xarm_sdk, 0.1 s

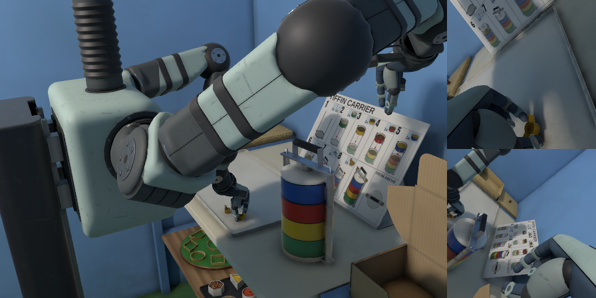R 494 -202 421, 8 15 -99, 39 91 17, 8, tips 13 25 104, 13 54 105, 5 37 62, -8 34 55. L 409 226 18, 0 0 -100, -85 -53 0, 13, tips 13 -21 104, 13 -57 105, 6 -36 62, -8 -34 55. Base. Camera -81 -778 654, 38 85 -36, 90 -43 -6
right.set_servo_cartesian([493.9, -202.1, 421.3, 170.4, 0.6, 156.5])
right.set_gripper_position(84)
right.move_thumb(12.8, 24.6, 104.3)
right.move_index(12.8, 53.7, 105.4)
right.move_middle(5.2, 36.6, 62.3)
right.move_ring(-8.4, 33.8, 55.4)
left.set_servo_cartesian([408.7, 226.3, 17.6, 180.0, 0.3, -58.1])
left.set_gripper_position(137)
left.move_thumb(12.8, -21.4, 104.4)
left.move_index(12.6, -57.5, 105.2)
left.move_middle(5.7, -36.5, 62.0)
left.move_ring(-8.3, -34.3, 55.2)
base.move(0.0, 0.0, 0.0)

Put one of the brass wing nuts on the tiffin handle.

right.set_servo_cartesian([493.6, -202.3, 421.4, 170.4, 0.7, 156.5])
right.set_gripper_position(90)
right.move_thumb(12.4, 23.9, 105.1)
right.move_index(12.8, 54.4, 105.6)
right.move_middle(5.0, 36.5, 62.6)
right.move_ring(-8.4, 33.8, 55.9)
left.set_servo_cartesian([408.7, 226.0, 17.2, 180.0, 0.3, -58.1])
left.set_gripper_position(124)
left.move_thumb(12.8, -23.4, 104.4)
left.move_index(12.6, -56.5, 105.2)
left.move_middle(5.5, -36.6, 61.5)
left.move_ring(-8.3, -34.5, 55.3)
base.move(0.1, -0.1, 0.0)
